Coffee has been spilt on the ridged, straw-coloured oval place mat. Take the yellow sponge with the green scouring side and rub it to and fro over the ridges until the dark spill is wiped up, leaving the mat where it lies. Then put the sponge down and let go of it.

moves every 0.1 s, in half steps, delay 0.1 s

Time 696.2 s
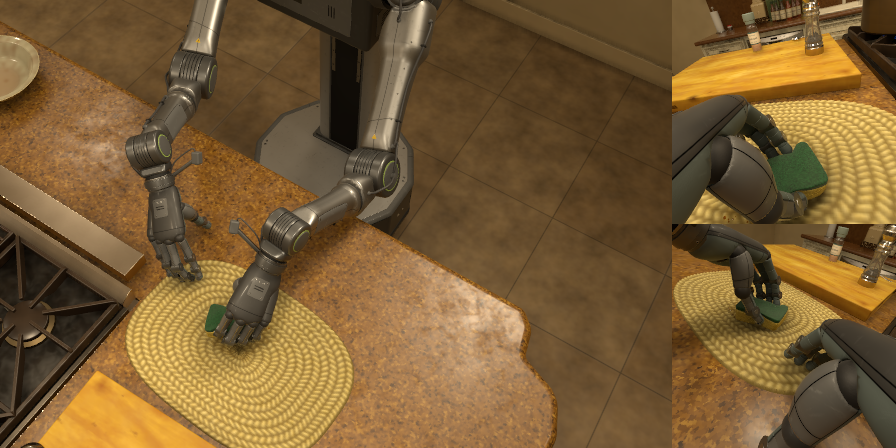C558 R430847451540591490492493401114t518487647i525624648m505625649r485625645l467623622e418826562 L446845408458591497521513597047t518479649i525415649m505416649r485419645l467419630e525834496

L568502491
L595502480
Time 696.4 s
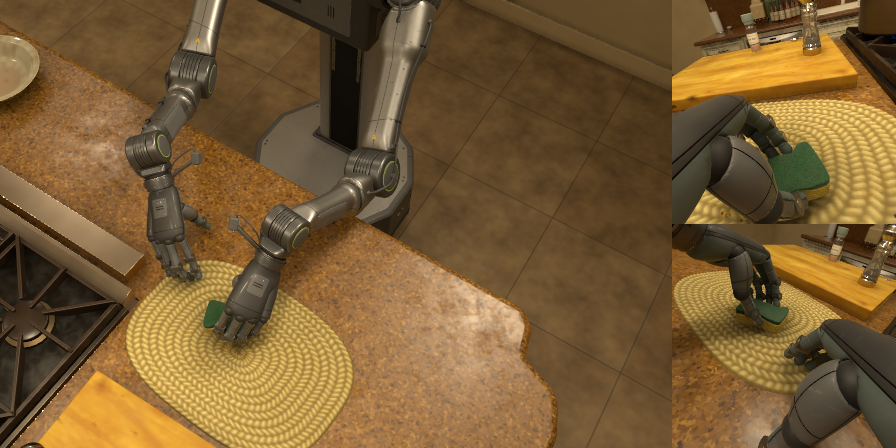C558 R429847451540591490492493401114t518487647i525624648m505625649r486625645l467623622e418826563 L452845407458591497521513597047t520479649i525415649m505415649r485419645l467419630e529835495

L602502476
L591502478
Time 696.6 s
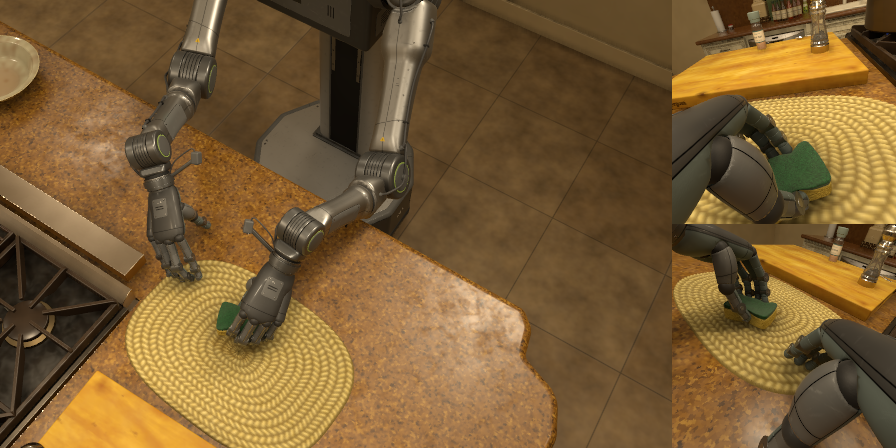C558 R429847451540591490492493401114t518487647i525624648m505625649r485625645l467623622e418826563 L459845406458591497521513597047t520479649i525415649m505415649r485420645l467419630e536835494

R498504504 L547500498
Rr498499500 L497500524
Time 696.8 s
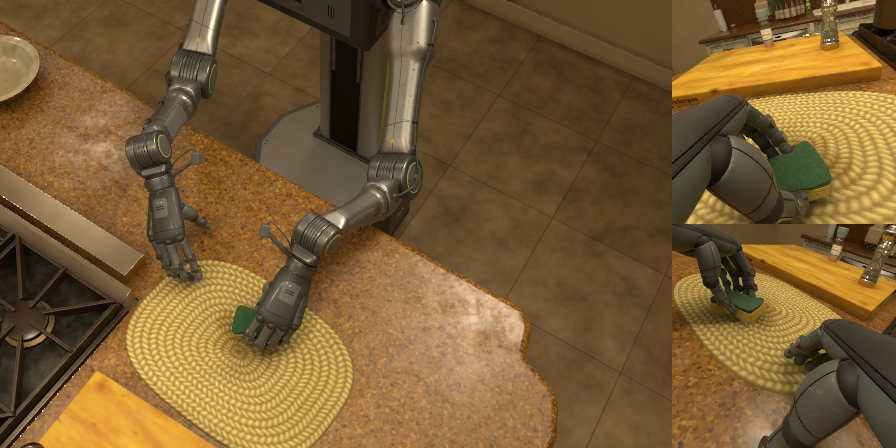C558 R430847450540591490492493401114t518487647i525624648m505625649r485625645l467623622e418825563 L464845404458591497521513597047t520479649i525415649m505415649r485420645l467419630e541835493

L452502551
L428502565
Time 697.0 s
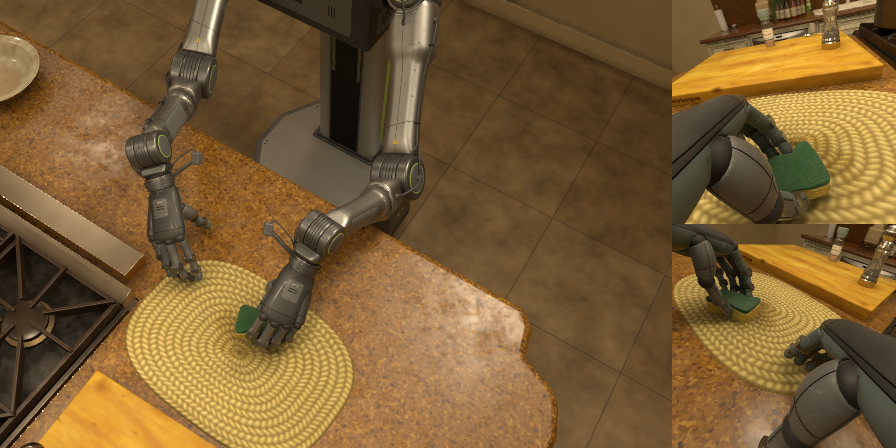C558 R430847450540591490492493401114t518487647i525624648m505625649r485625645l467623622e418826563 L460845409458591497521513597046t518479649i525415649m505415649r485419645l467419630e539837495

R499504506 L421502569
L427502563
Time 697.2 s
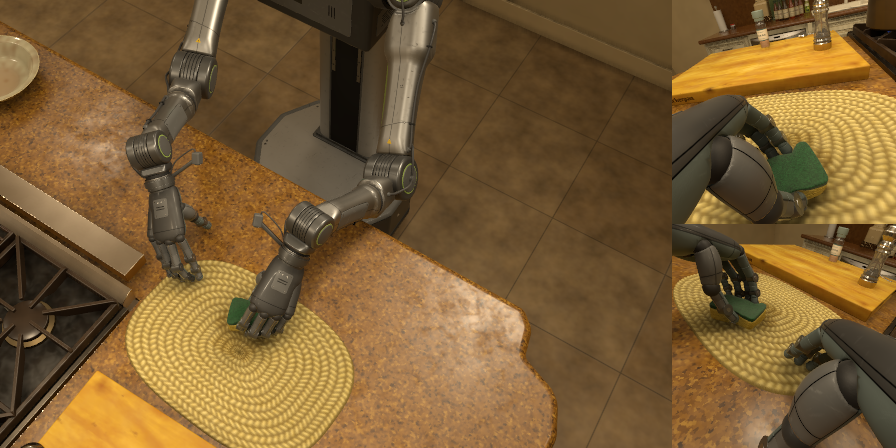C558 R430847451540591490492493401114t518487647i525624648m505625649r485625644l467623622e418826562 L454845415458591497521513597046t518479649i525415649m505415649r485419645l467419630e534840497

L467502537
L512500504
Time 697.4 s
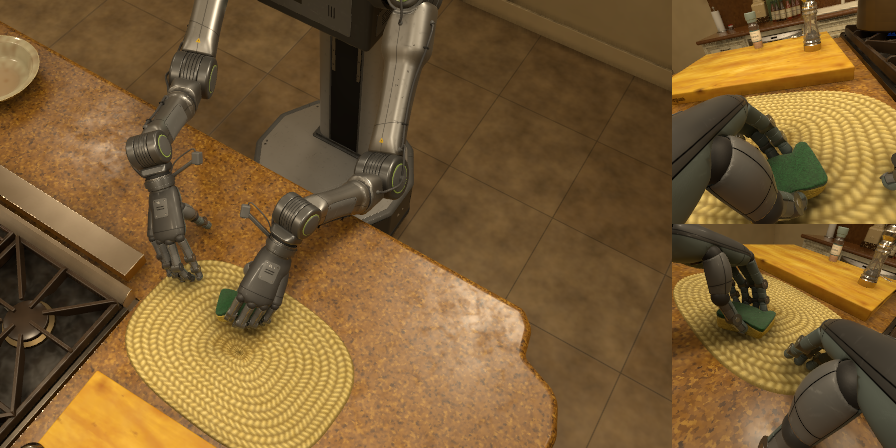C558 R430847451540591490492493401114t518487647i525624648m505625649r485626644l467623622e418826563 L451845417458591497521513597046t518479649i525415649m505415649r485419645l467419630e531841499

L558502476
L586502460
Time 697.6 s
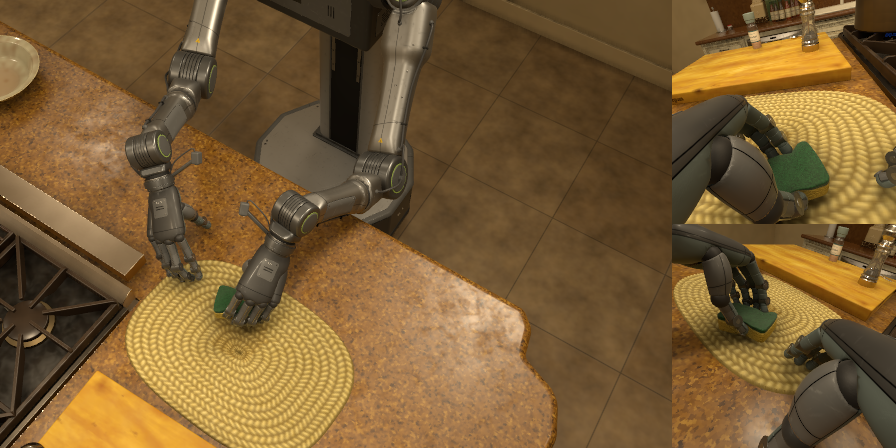C558 R429847451540591490492493401114t518487647i525624648m505625649r485626644l467623622e418826563 L454845416458591497521513597047t520479649i525415649m505416649r485420645l467419630e534841498

R499502503r498498501 L602502451
L606500446
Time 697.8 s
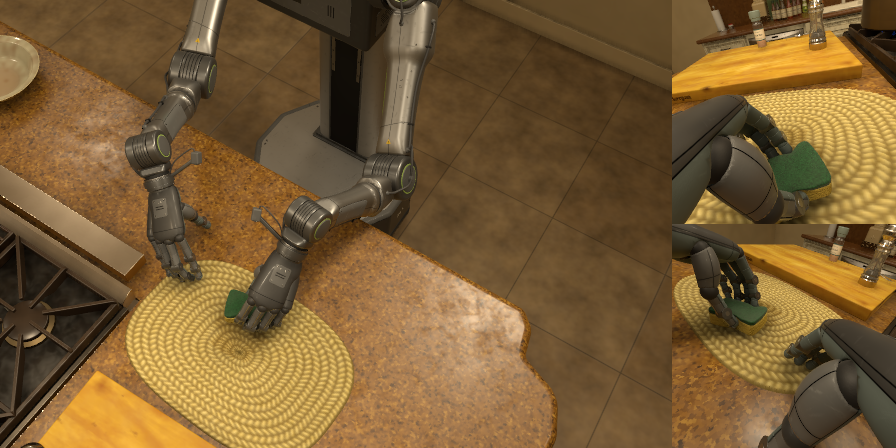C558 R429847451540591490492493401114t518487647i525624648m505625649r485626644l467623622e418826563 L462845412458591498521512597047t520480649i525415649m505416649r485420645l467419630e541839496

L598500452
L583500459
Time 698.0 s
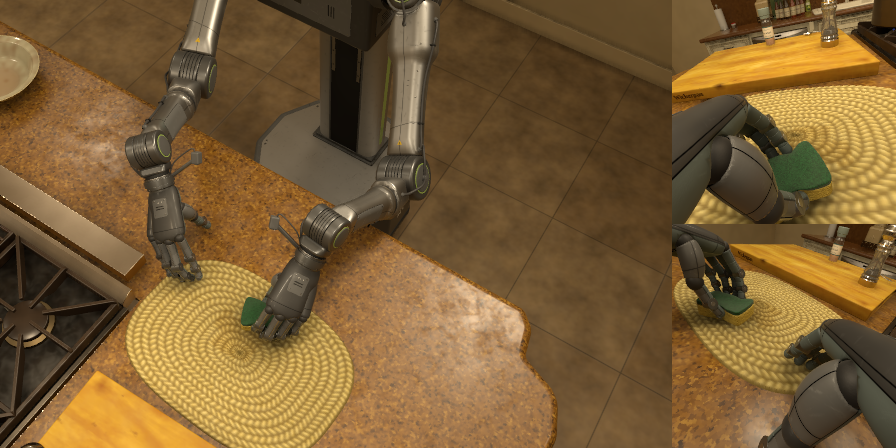C558 R430847451540591490492493401114t518487647i525624648m505625649r485626645l467623622e418825563 L471845407458591498521512597047t520480649i525415649m505416649r485420645l467419630e548837494

R498504504 L557500474
hold
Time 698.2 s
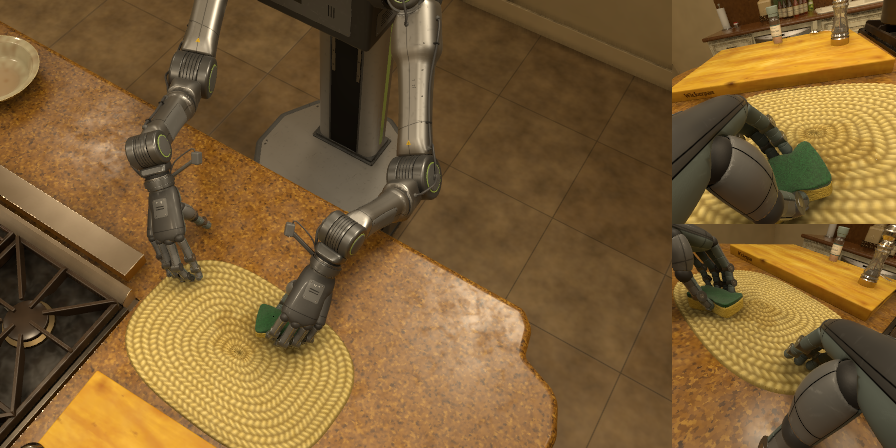C558 R430847451540591490492493401114t518487647i525624648m505625649r485626645l467623622e418826563 L477845404458591498521512597047t520480649i525415649m505416649r485420645l467419630e552836493

L512500497
Rr498498501
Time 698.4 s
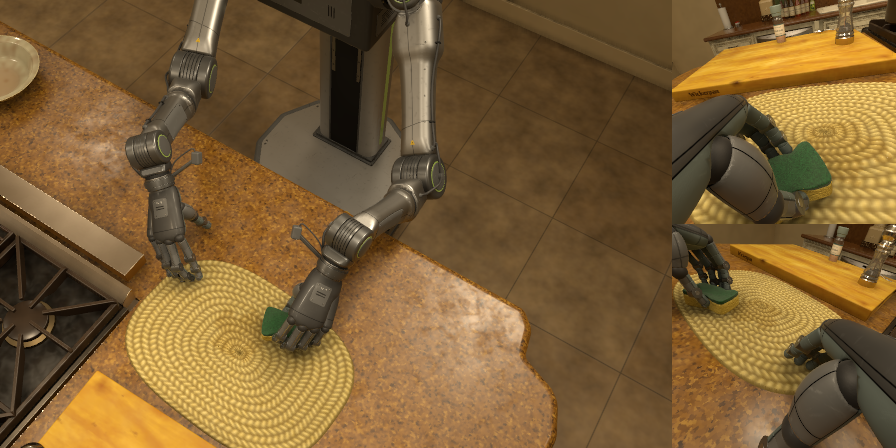C558 R430847451540591490492493401114t518487647i525624648m505625649r485626645l467623622e418826563 L478845404458591498521512597047t520480649i525415649m505416649r485420645l467419630e553835493

hold
hold
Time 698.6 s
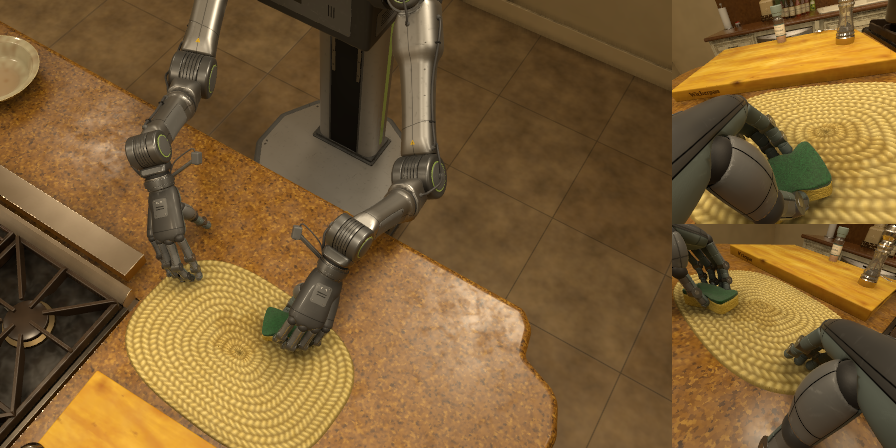C558 R430847451540591490492493401114t518487647i525624648m505625649r485625645l467623622e418826563 L478845404458591498521512597047t520480649i525415649m505416649r485420645l467419630e553835493

L513484501500498500500
R499502503 L524464501500494500500
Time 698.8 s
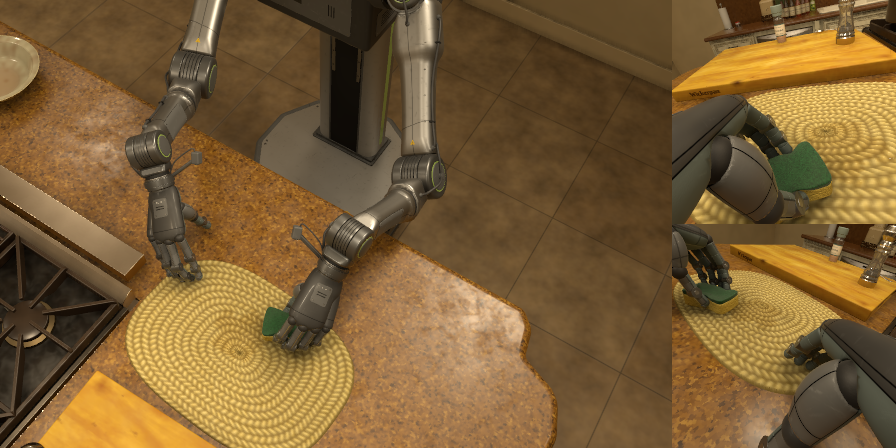C558 R429847451540591490492493401114t518487647i525624648m505625649r485625645l467623622e418826563 L479844403458591498520512597047t520480649i525415649m505416649r485420645l467419630e554835493

R501494504 L555448500500490500500
R499482506 L583442498500486500500
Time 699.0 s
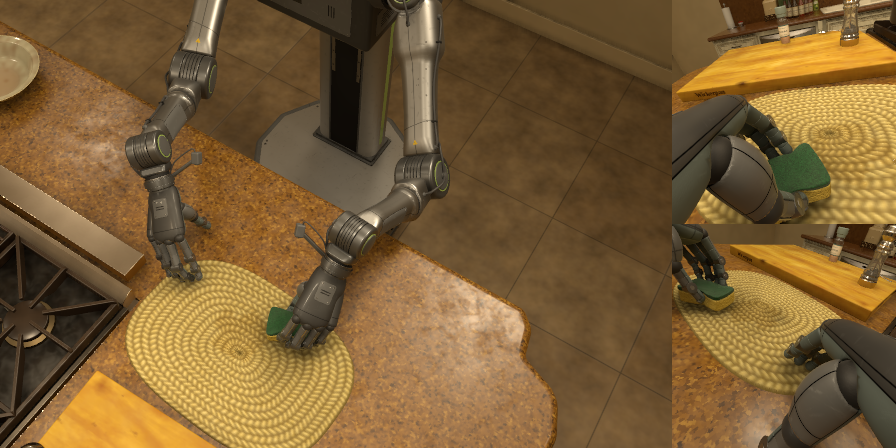C558 R430846450540591490492493401114t518487647i525624648m505625649r485625645l467623622e418826562 L482840403458591496518512598047t519480649i525415649m505416649r485420645l467419630e557833492

R499462510 L610450499499482498500
R500444514r500499500 L620458500500478500500
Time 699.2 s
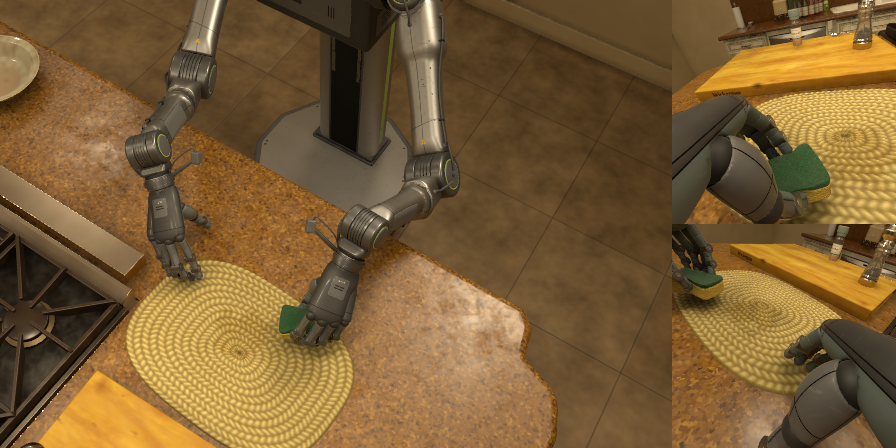C558 R430844451541591491492494401114t518487647i525624648m505625649r483624646l467623622e418825562 L492836402458591494513512598047t519480649i525415649m505416649r485420645l467419630e565831492

R501432523r501501499 L625468501500476500500
R501430533r502501499 L627474500500476500500
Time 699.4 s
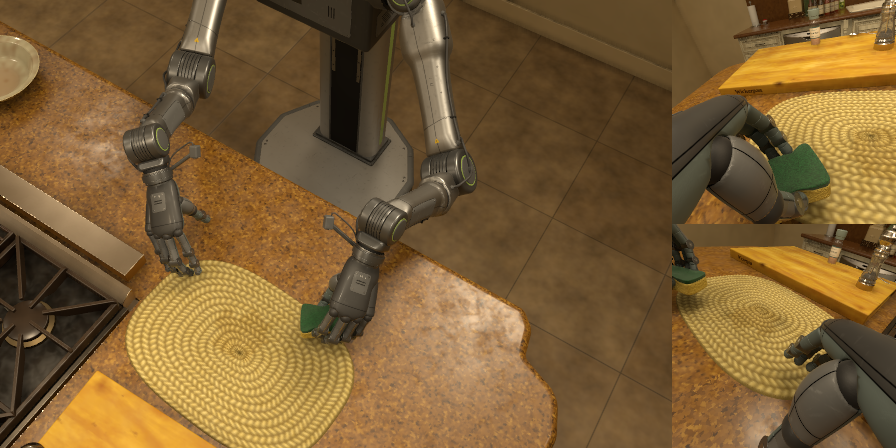C558 R430839452541591491492494401114t518487647i525624648m505625649r484624645l467623622e417824562 L503833402459591491505513599047t519480649i525415649m505416649r485420645l467419630e574829493

R502432542 L627482500500474500500
R502436549r501501500 L629488499500474500500
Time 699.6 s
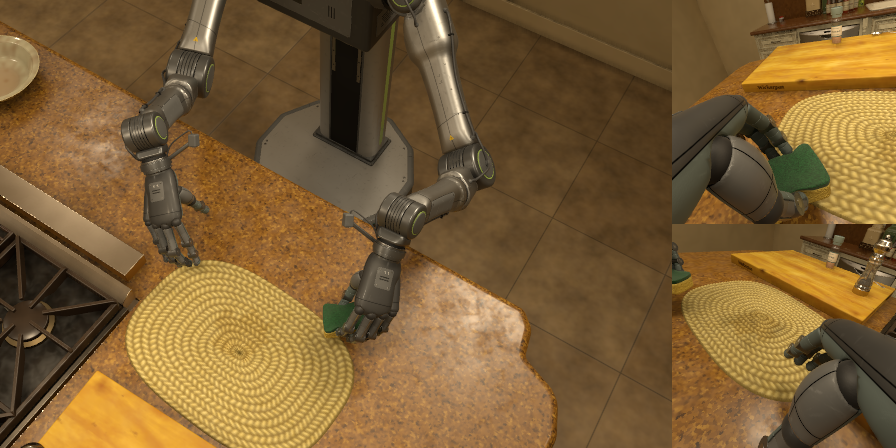C558 R430832455541591491491494401114t518487647i525624648m505625649r485625645l467623622e416824562 L514831402459591487497513599047t519480649i525415649m505416649r485420645l467419630e584826495

R502446549 L629492499500472500500
R500454548 L629496499500472500500
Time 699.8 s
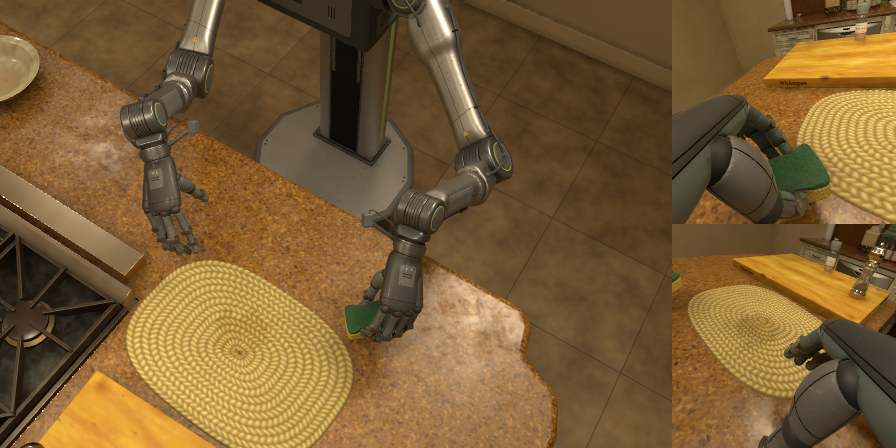C558 R430826461541591491491494401114t518487647i525624648m505625649r485625645l467623622e416825563 L529831401461590483487513598047t519480649i525415649m505416649r485420645l467419630e594823497

R503466541 L627500500500472500500
R502476532 L628504497501474497500
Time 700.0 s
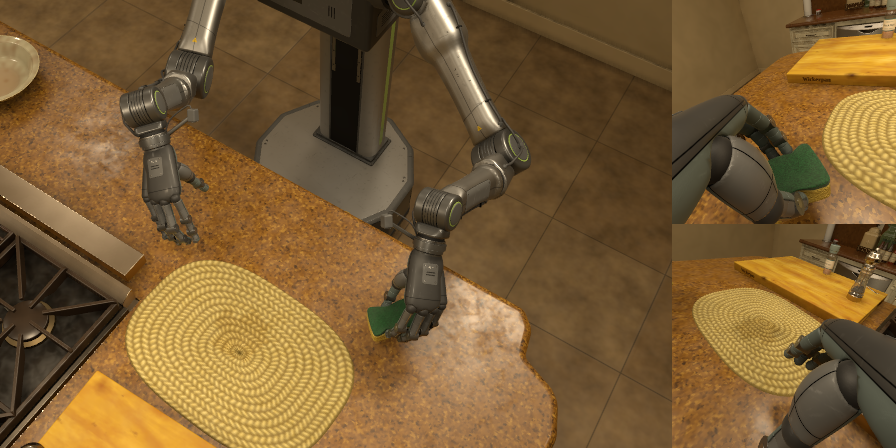C558 R430824463541591491491494401114t518487647i525624648m505625649r485625645l467623622e415826564 L538831401462590481480512597047t519480649i525415649m505416649r485420645l467419630e602820500

R502486521 L628508497501474497500
L628514497500476500500
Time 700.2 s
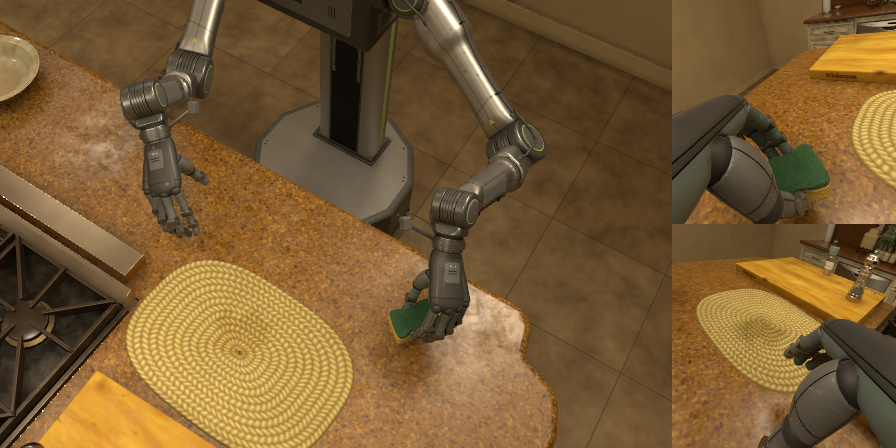C558 R430822465541591491491494401114t518487647i525624648m505625649r485625645l467623622e415827564 L550832400464591478473512595047t519480649i525415649m505416649r485420645l467419630e610816504

L624522499500478500500
L623530500500478500500
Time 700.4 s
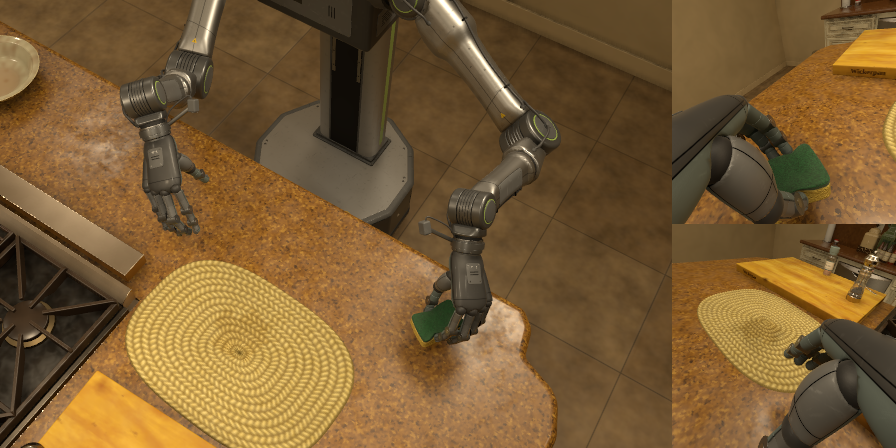C558 R430822466541591491492494401114t518487647i525624648m505625649r485625645l467623622e415827564 L561834400465591475466512593047t519480649i525415649m505416649r485420645l467419630e617813508

L607538498499482498500
L587544500499486498500
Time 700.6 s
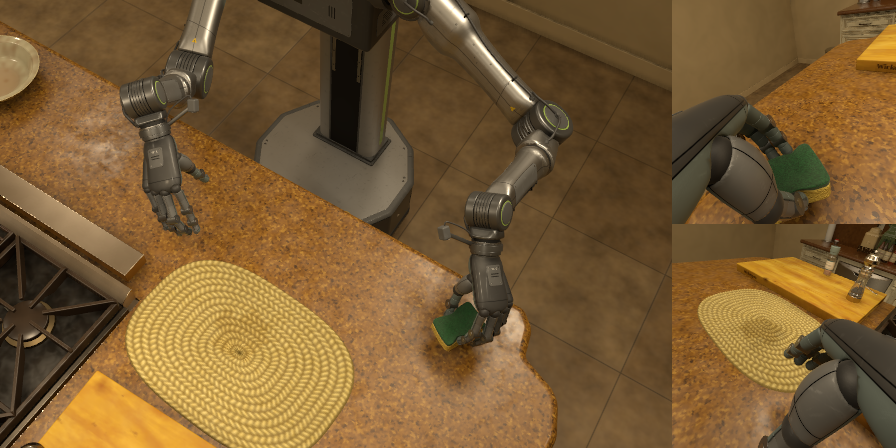C558 R430822466541591492492494400114t518487647i525624648m505625649r485625645l467623622e415827564 L574838399467591473459512591047t519480649i525415649m505416649r485420645l467419630e622810511

R498498504 L558544500499490498500
L533540502
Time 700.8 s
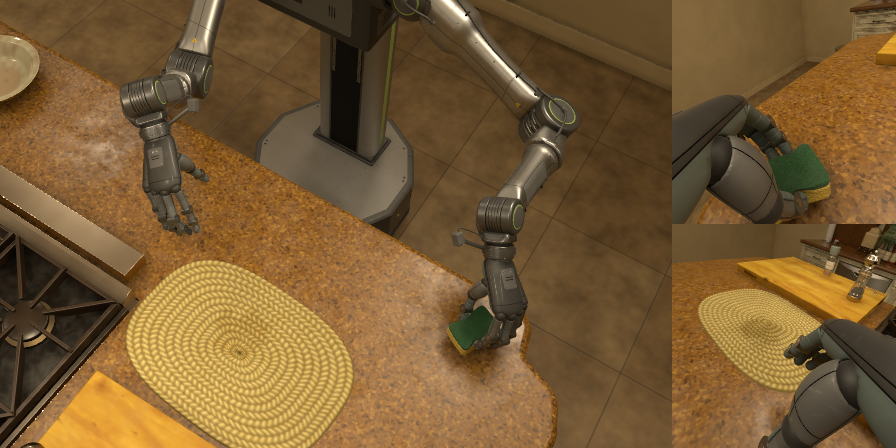C558 R430822466541591492492494400114t518487647i525624648m505625649r485625645l467623622e415827564 L579843399468591472457513589047t519480649i525415649m505416649r485420645l467419630e625810514

L514524503
L505510504
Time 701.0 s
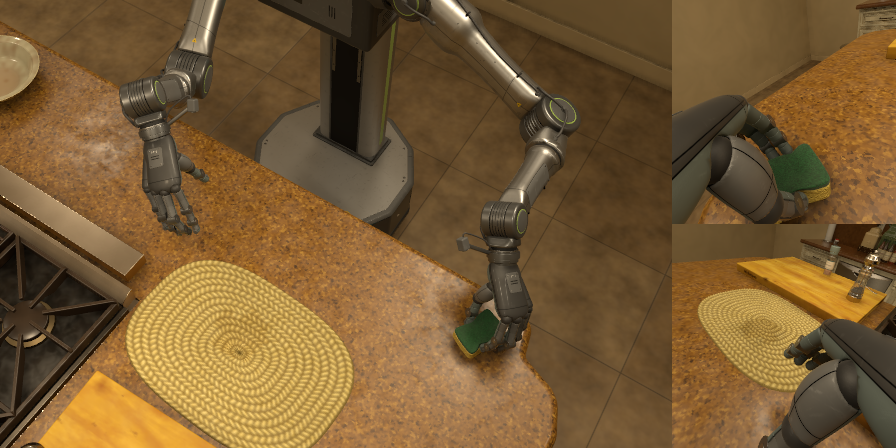C558 R430822466541591492492495400114t518487647i525624648m505625649r485625645l467623622e415827564 L580845399469591472456513589047t519480649i525415649m505416649r485420645l467419630e625812515

L499500503500500500500
hold
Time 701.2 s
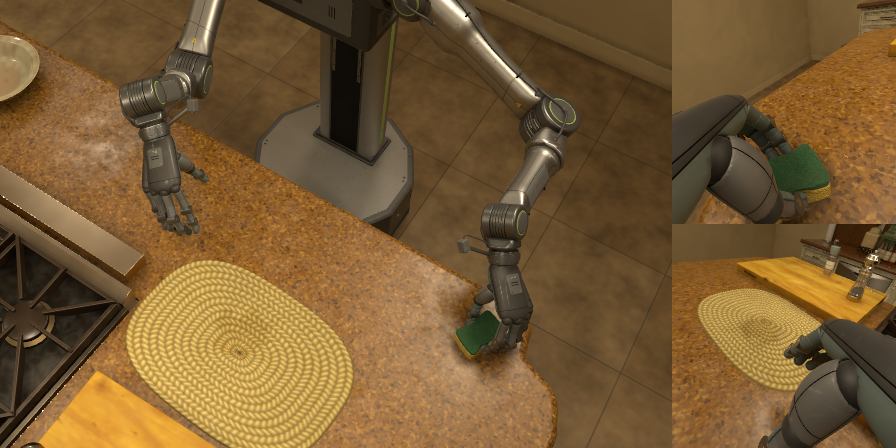C558 R430822466541591492492494400114t518487647i525624648m505625649r485625645l467623622e415827564 L580845399469591472456513589047t519480649i525415649m505416649r485420645l467419630e625812515

hold
hold
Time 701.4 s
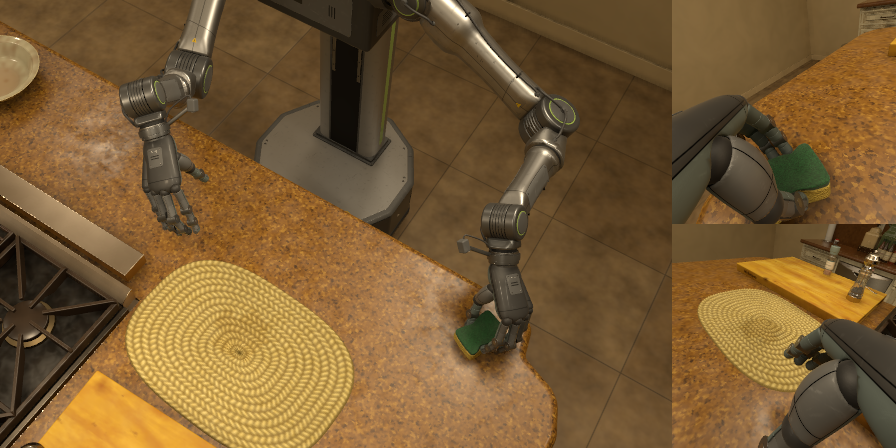C558 R430822466541591492492494400114t518487647i525624648m505625649r485625645l467623622e415827564 L580845399469591472456513589047t519480649i525415649m505416649r485420645l467419630e625812515

hold
hold
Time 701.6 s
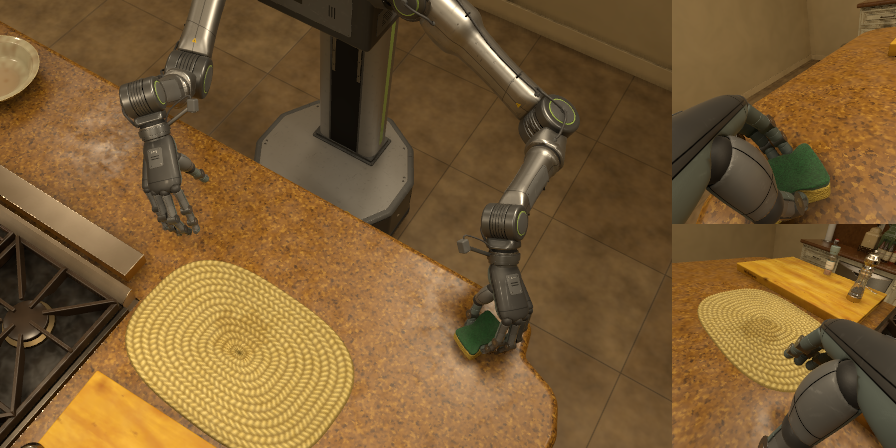C558 R430822466541591492492494400114t518487647i525624648m505625649r485625645l467623622e415827564 L580845399469591472456512589047t519480649i525415649m505416649r485420645l467419630e625812515

R500496507
hold
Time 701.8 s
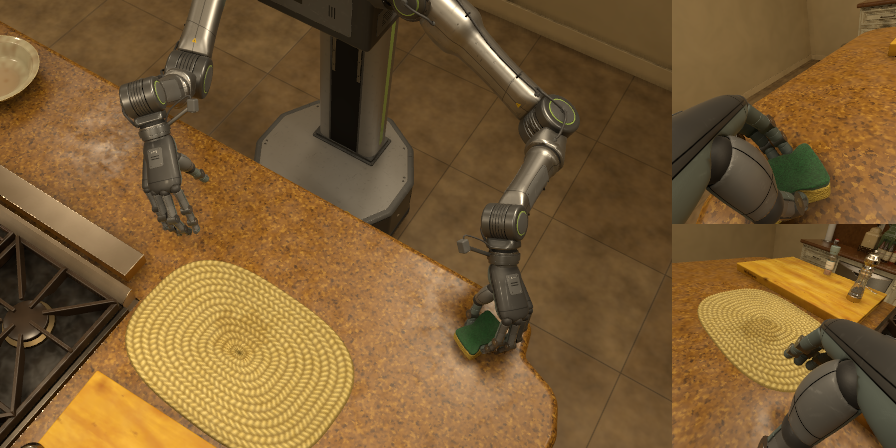C558 R430822466541591492492494400114t518487647i525624648m505625649r485625645l467623622e415827564 L580845399469591472456512589047t519480649i525415649m505416649r485420645l467419630e625812515

R499496506
hold
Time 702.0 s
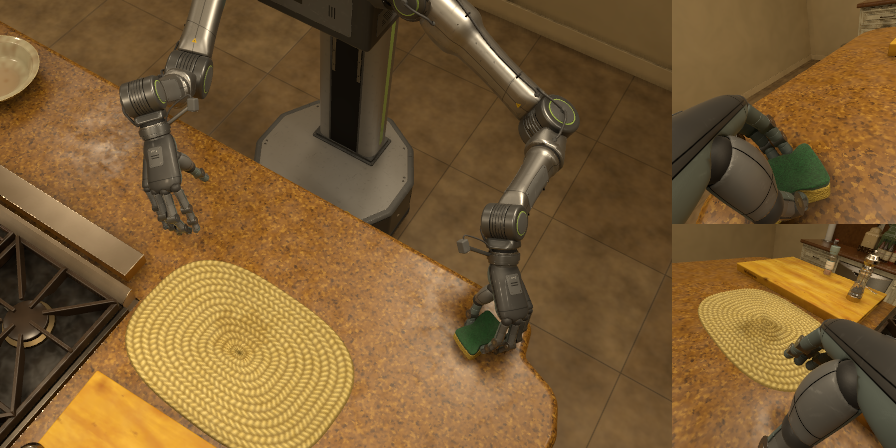C558 R430822466541591492492495400114t518487647i525624648m505625649r485625645l467623622e415827564 L580845399469591472456513589047t519480649i525415649m505416649r485420645l467419630e625812515

hold
Lt499495499i500501500m500501500r500501499l500499500
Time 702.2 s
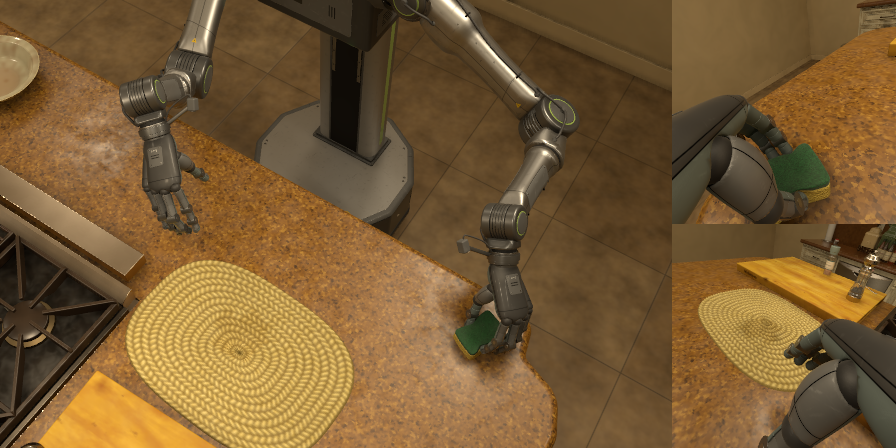C558 R430822466541591492492495400114t518487647i525624648m505625649r485625645l467623622e415827564 L580845399469591472456513589047t519480649i525415649m505416649r485420645l467419630e625812515

Lt499501499i500495500m500495500r500493500l500492501
Lt499507499i500487500m500486500r501487500l501484501
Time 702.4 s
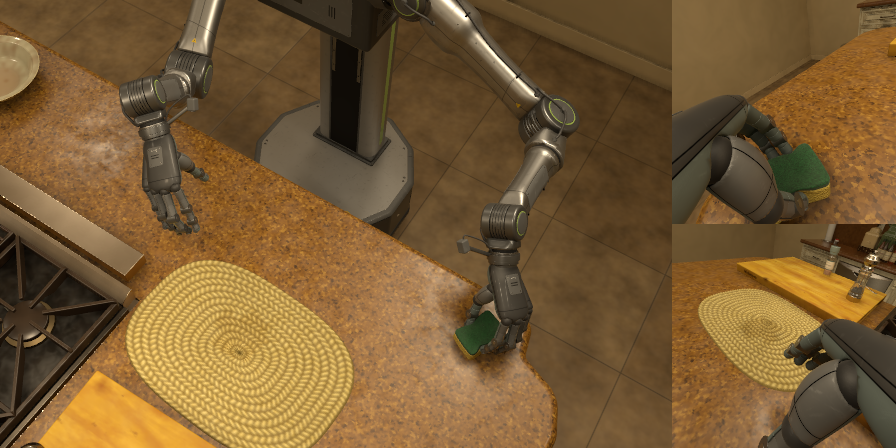C558 R430822466541591492492495400114t518487647i525624648m505625649r485625645l467623622e415827564 L580845399469591472456512589049t519481649i525414650m505414649r484418645l467417630e625812515

Lt499510500i500484500m500484500r501481500l500482500
Lt499509500i500487500m500487500r501484499l501483499
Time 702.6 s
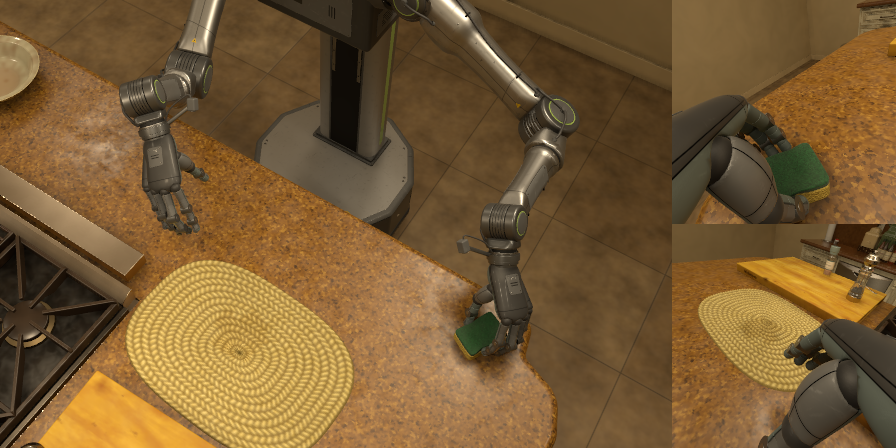C558 R430822466541591492492495400114t518487647i525624648m505625649r485625645l467623622e415827564 L579845399469591472456512589065t518486648i525404650m505404649r485407646l467405631e625812515

Li500494500m500494500r500488499l500490499
Lt500502500r500496499
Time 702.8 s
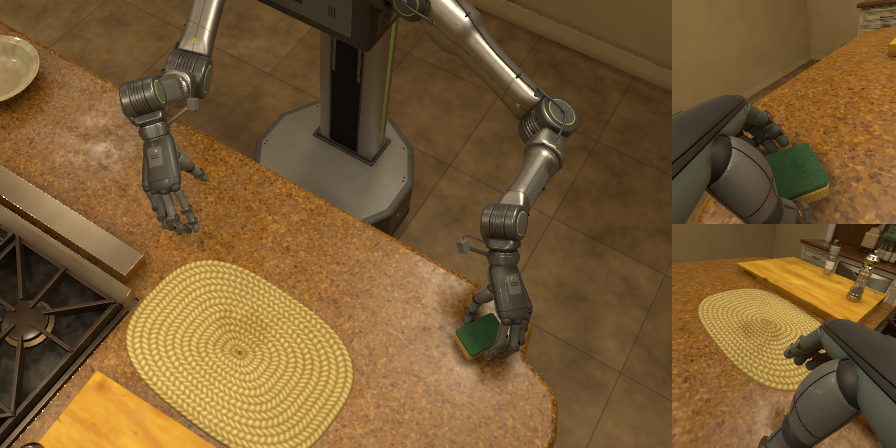C558 R430822466541591492492494400114t518487647i525624648m505625649r485625645l467623622e415827564 L579845399469591472456512589076t518491648i525398650m505398649r485398645l467395630e625812515

hold
L499486506t500502500i500498500m500497500r500498500l500498499
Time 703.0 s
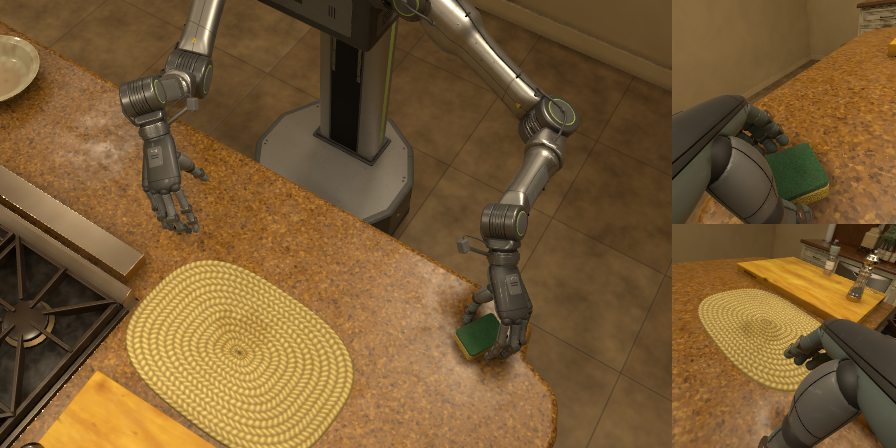C558 R430822466541591492492494400114t518487647i525624648m505625649r485625645l467623622e415827564 L579845399469591472456512589076t518492648i525398650m505398649r485397644l467395630e625812515

L499464506t500505500i500494500m500494500r500494500l500495498
L498436508t500509500i500491500m500491500r500491500l500492497
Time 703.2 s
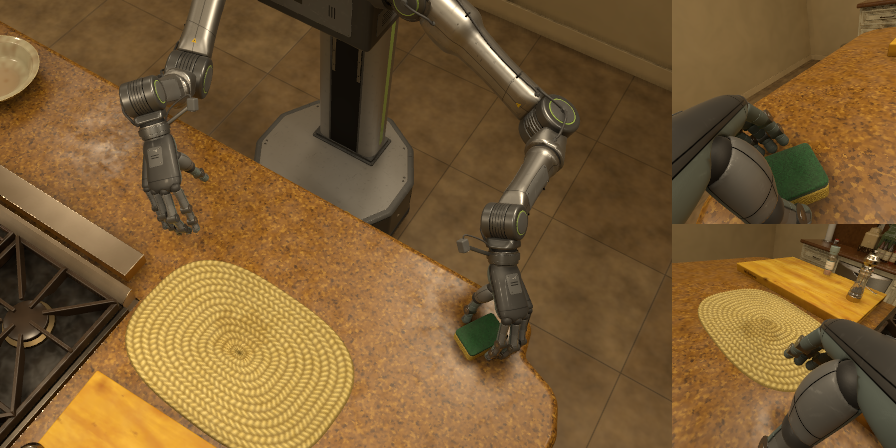C558 R430822466541591492492495400114t518487647i525624648m505625649r485625645l467623622e415827564 L579842399469591472456512589083t518495648i525394650m504394649r485393645l467392629e625811514

L497410517t500511500i500489500m500489500r500490500l500492497
L494396528r500492500l500494498
